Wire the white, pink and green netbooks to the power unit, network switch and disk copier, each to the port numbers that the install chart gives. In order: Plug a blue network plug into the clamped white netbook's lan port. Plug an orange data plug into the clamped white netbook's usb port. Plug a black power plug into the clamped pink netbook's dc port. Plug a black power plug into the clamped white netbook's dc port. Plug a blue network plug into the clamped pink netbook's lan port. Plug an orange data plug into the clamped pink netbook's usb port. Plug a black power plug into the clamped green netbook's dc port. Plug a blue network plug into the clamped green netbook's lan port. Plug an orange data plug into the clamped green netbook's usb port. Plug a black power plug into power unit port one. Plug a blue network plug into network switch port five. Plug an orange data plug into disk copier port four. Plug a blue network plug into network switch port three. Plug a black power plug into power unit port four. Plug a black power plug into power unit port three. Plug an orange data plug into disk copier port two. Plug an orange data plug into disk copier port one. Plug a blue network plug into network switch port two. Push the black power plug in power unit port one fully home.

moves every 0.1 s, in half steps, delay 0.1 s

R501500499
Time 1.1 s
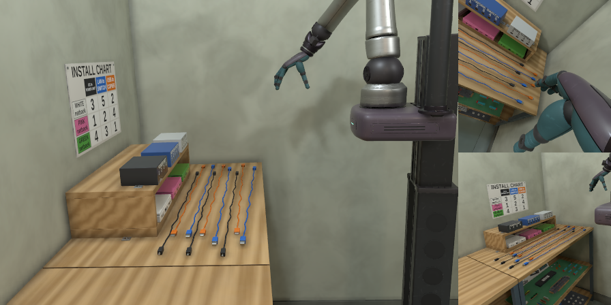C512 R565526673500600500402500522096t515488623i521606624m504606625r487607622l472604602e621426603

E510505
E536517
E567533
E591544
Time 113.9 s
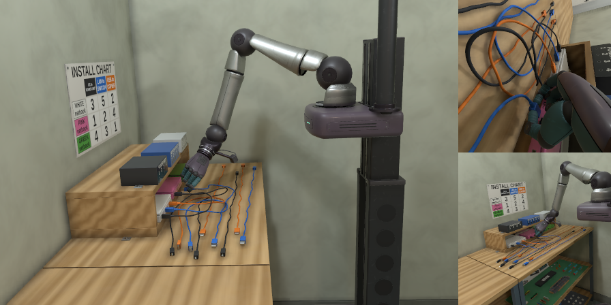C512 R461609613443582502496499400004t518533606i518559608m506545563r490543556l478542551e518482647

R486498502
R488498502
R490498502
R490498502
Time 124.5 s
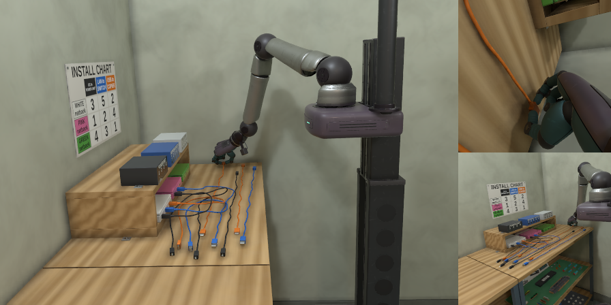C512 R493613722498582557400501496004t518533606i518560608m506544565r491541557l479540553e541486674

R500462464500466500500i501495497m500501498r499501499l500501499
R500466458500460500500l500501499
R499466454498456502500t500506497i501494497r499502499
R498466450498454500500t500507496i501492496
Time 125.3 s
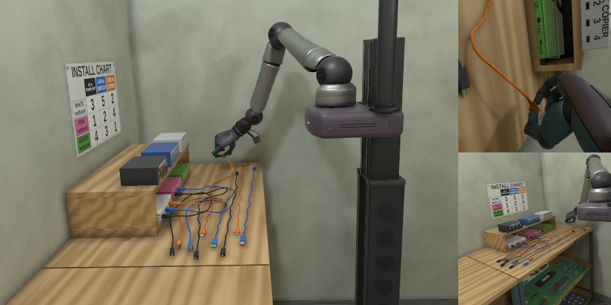C512 R491601707473582551412501452004t518533606i518560608m506545563r490543556l478542551e556476678

R492478422498452500500e503480491
R490484408498454500500e488484486
R484490393498454500500e481486483
R479494380500456500500t500510495i502490494e471490480
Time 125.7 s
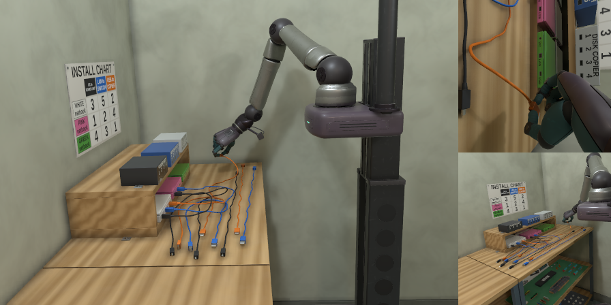C512 R488598693460582540429500430004t518533606i518560608m506545563r490543556l478542551e557473677

R476498372500456500500t500506497i501494497e466492479
R478500370500456500500t500504498e462494478
R478502370498456500500i501495497e458498474
R478502370498456500500e455500473
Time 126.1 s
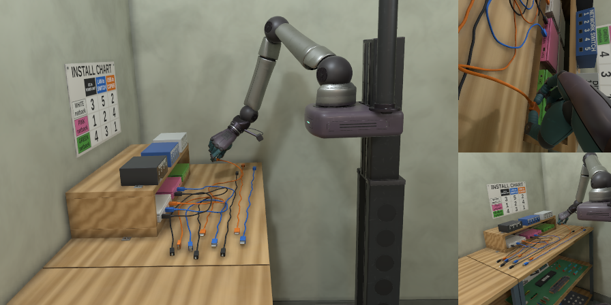C512 R484598672451582529449501414004t518533606i518560608m506545563r490543556l478542551e552471673

R476502372498456500500e453500469
R476500372500456498500e450502465
R475504378500458498500
R470510387500464500500
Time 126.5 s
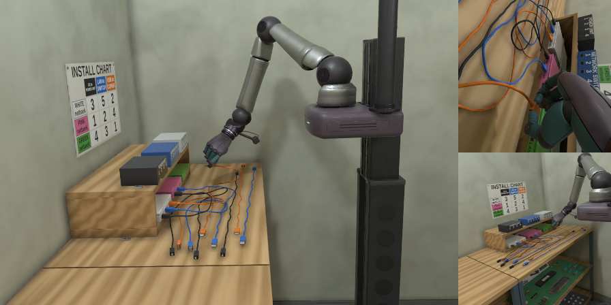C512 R480598650446583515473500404004t518533606i518560608m506545563r490543556l478542551e544471668

R465520406498470500500
R460528425498478500500
R457532444498484500500
R456536454500488500500
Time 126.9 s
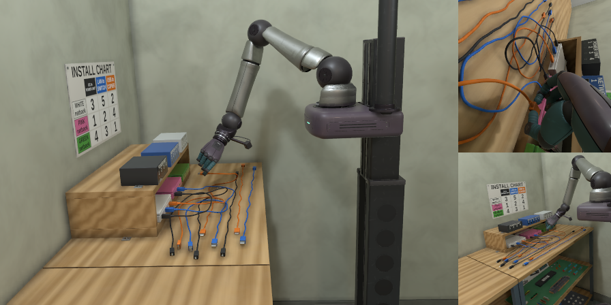C512 R473603633444583505491500400004t518533606i518560608m506545563r490543556l478542551e533476662

R458532464500490500500
R457528472
R461520482500496500500
R464512491
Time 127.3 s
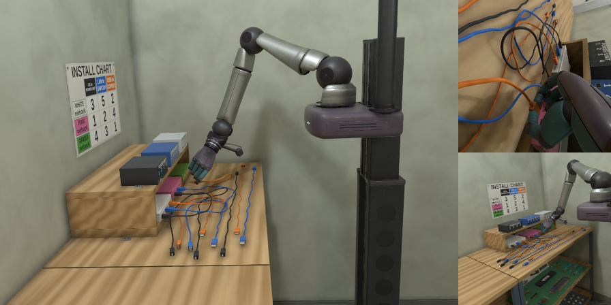C512 R466607628444583502495500400004t518533606i518560608m506545563r490543556l478542551e527481659

R475506498
hold
R496500501
hold
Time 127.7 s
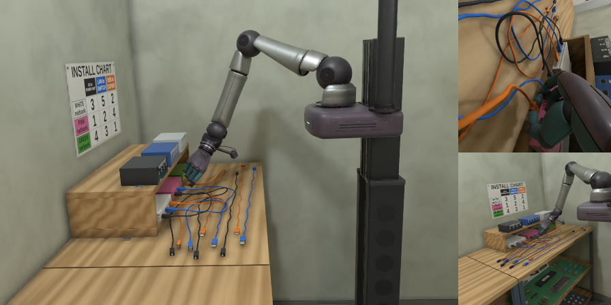C512 R462609627444583502496500400004t518533606i518560608m506545563r490543556l478542551e524483657

hold
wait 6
R496498501
R490498502500498502500
R486498502
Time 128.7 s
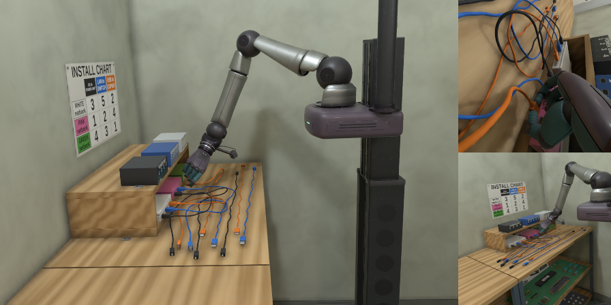C512 R461609627444583502496500400004t518533606i518560608m506545563r490543556l478542551e524484656

R486500502
R488498502500498500500
R490498502
R492498501
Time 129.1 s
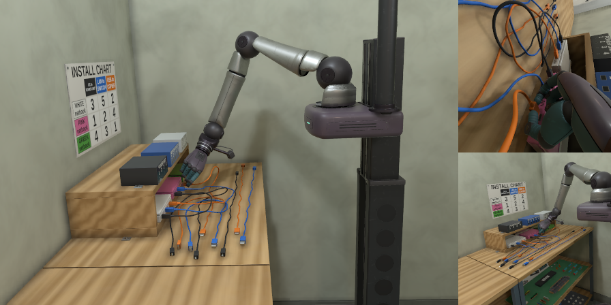C512 R459609628444583501497500400004t518533606i518560608m506545563r490543556l478542551e523484655

R492500501
R492500501
R492498499
hold
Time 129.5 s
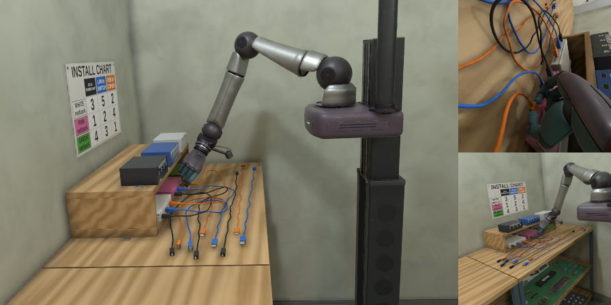C512 R457609628444583501497500400004t518533606i518560607m506545563r490543556l478542551e522485654

R494498501t499505498i501493497
R496498501t499507497i501492496
Rt500508496i502491496
Rt500509496i502490495
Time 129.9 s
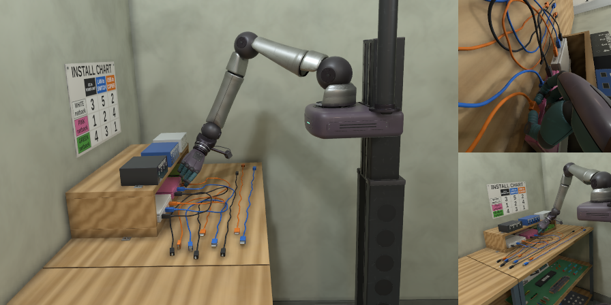C512 R457609628444583501497500400004t518533606i518560607m506545563r490543556l478542551e522485654

Rt500511495i502489494
Rt501516491i503484490m500500501r500500501l500500501
R496498501t502525484i505476483
R494498501500498500500t503529480i506474479
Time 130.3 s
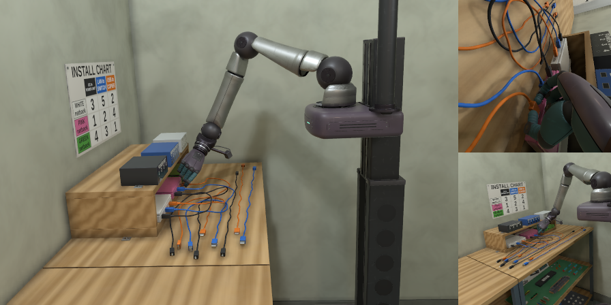C512 R457609628444583501497500400004t518533606i518560607m506545563r490543556l478542551e521485654

R492498501t503530479i506473478l501500500e498506502
R490498502i506472478m500500499r500500499e498506500
R488498502
R488500502500498502500
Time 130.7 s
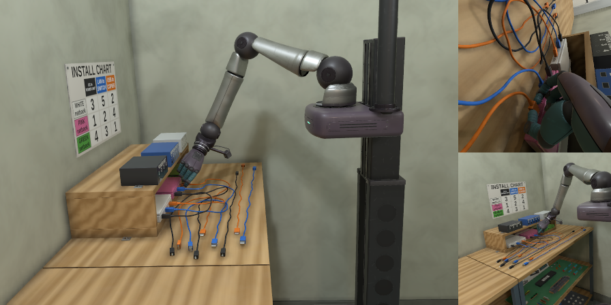C512 R456609628444583501498499400004t519534606i519560607m506545563r490543556l478542551e521485654

R486498502
R484498502
R482498501500498500500
R482498501500498500500
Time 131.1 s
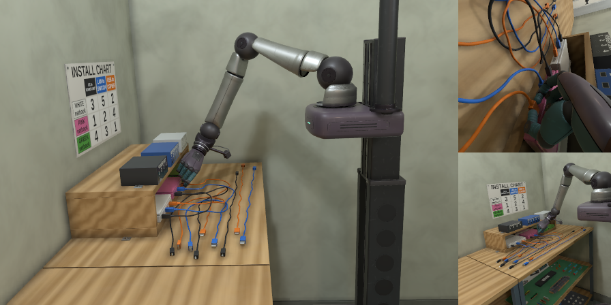C512 R456609628444583500499500400003t519534606i519560608m506545563r490543556l478542551e521486654

R480498501
R484500500500498500500
hold
hold
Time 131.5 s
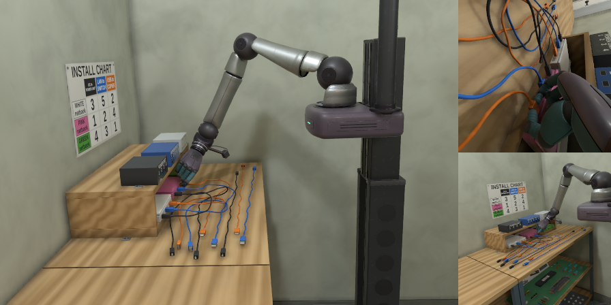C512 R455608628444583499501499400003t519534606i519560608m506545563r490543556l478542551e520486653

hold
R494498501t502521487i504479487
R500498502t500505498i501494498
R502500502t500499500i500501500
R502498502t500496501i500504500
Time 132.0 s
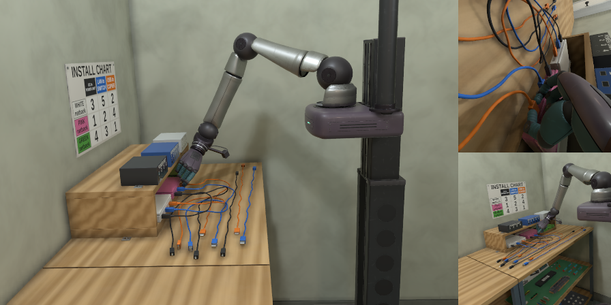C512 R455608628444583499501499400004t520534606i519560608m506545563r490543556l478542551e520486653

R508490501t500495501i500505500
R518480499t500496500
R533470501500502500500t499498499i499502500m500499502r500499502l500499501
R546464507500506500500m500499506l500498503
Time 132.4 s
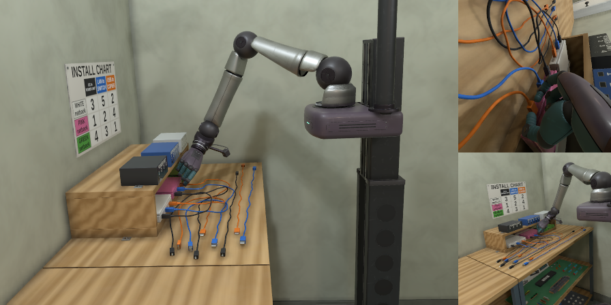C512 R457606628444583499501500400011t520529607i519565608m506545563r490543556l478542551e522483653

R564462519500512500500t498499500r500498506l501497504
R580460530500518500500m500500506r500499504l501499505e563448541
R592464546500528500500m500500506
R595468562500536500500r500500502l500500503
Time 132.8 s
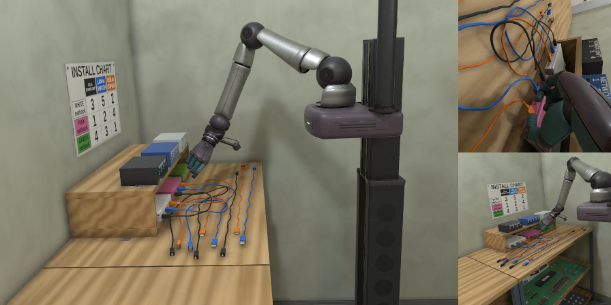C512 R467601632444583504493500400011t518528606i518566608m506544570r490541562l479539556e528476657

R582480574500542500500m500500503r500500502
R567488579500546500500r500500502l500500502
R555496581500546500500r500500502
R549500583502546500500r500500502
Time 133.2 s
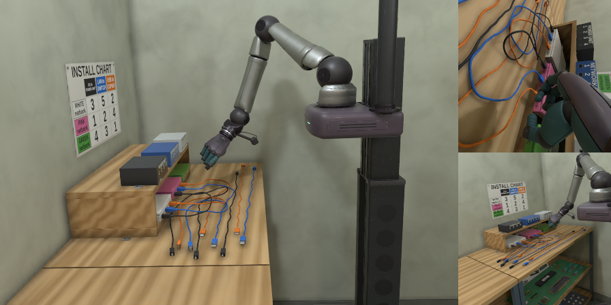C512 R480597645446583517469500405011t518528607i518566608m506544574r490541564l478539559e542470666

R547500584502546500500
R547500584502548500500r500499501
R547500582500548500500e546496523
R547500584500548502500e540496520
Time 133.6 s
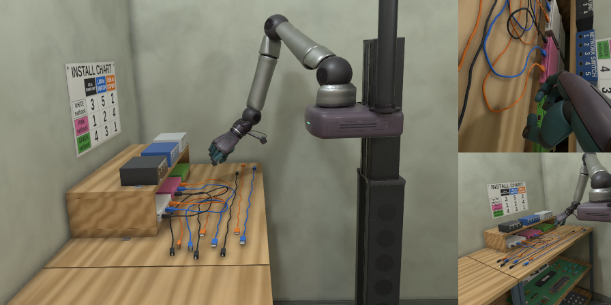C512 R489597661454583533442500419011t518528607i518566608m506544574r490540566l478540559e553469673

R547500584502548502500e533496515
R545500584502548500500e524494508
R545500584502548500500e517494503
R545500584500546500500
